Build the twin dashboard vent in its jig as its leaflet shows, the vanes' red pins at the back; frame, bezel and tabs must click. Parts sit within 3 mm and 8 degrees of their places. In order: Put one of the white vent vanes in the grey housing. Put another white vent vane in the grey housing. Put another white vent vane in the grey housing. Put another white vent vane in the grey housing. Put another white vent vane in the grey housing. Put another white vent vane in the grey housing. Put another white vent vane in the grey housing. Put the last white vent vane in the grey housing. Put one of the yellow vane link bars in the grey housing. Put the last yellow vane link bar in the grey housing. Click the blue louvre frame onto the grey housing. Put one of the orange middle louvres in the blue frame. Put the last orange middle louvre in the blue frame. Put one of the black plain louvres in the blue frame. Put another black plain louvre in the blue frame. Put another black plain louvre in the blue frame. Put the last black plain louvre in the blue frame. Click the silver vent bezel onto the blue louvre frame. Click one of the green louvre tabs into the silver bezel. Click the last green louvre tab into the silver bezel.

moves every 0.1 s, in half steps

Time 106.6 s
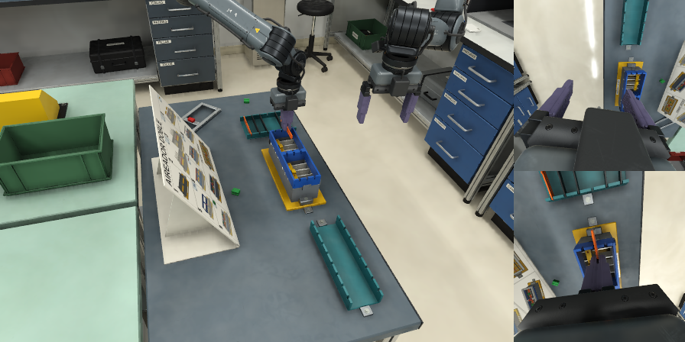C542 R526665482501600497597500526002e458567503 L577621433500600500400500495094e628595501

R525500395
R523500397497500500500
R523500399
R520500411497498500500
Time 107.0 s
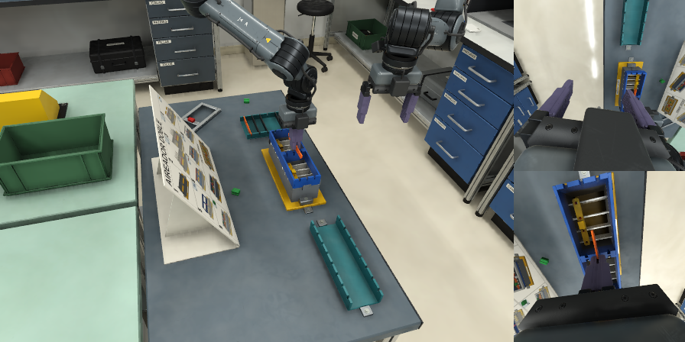C542 R532665459502600495597500526002e467569492 L577621433500600500400500495094e628594501

R517500426
R511502453
R506504473
R502504490
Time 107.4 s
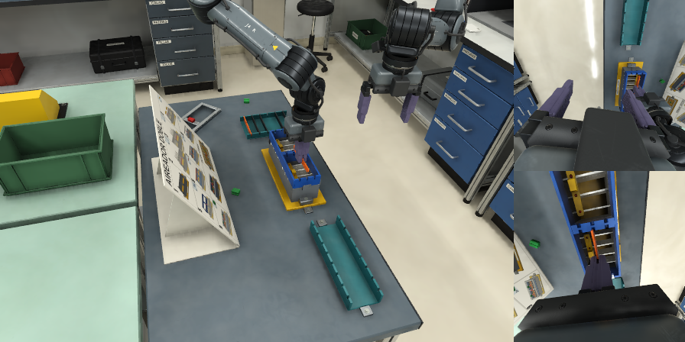C542 R534666448502600495596500527002e473571487 L577621433500600500400500495094e628594501

R502502496
hold
hold
R499512501500502500500
